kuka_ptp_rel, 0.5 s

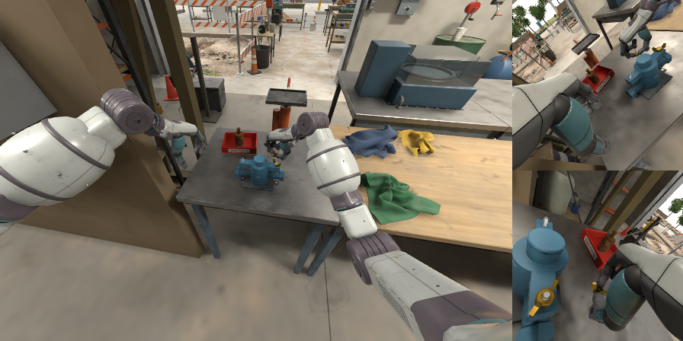R joints 55 21 -7 93 40 -81 -21, 817 -239 71, 6 4 -100, 84 54 8, 3, tips 24 40 133, 28 72 135, 9 54 83. L joints 84 44 -56 109 61 -71 19, 737 103 194, 0 0 -100, -80 60 0, 61, tips 21 -17 153, 33 -99 155, 9 -99 155. Torso joints 463. Base. Head -12 45. Camera 204 -17 625, 69 -15 -71, -21 -98 0

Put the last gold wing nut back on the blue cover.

R: PTP_REL {A1 1.92, A2 -4.22, A3 -2.44, A4 9.31, A5 -11.19, A6 -7.79, A7 15.88}
R: GRIP(0.0)
R: SET_middle({middle_x 0.0, middle_y 1.1, middle_z -4.4})
L: GRIP(61.3)
